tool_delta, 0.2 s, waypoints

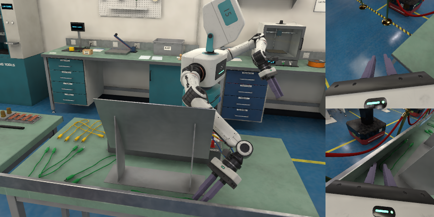R 152 697 769, -67 64 -37, -47 1 88, 24. L 694 513 1442, 43 77 -47, -72 -2 -69, 30. Base. Camera 725, 1 39 92, 100 -3 0

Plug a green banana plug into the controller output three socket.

R500501505 B500500500
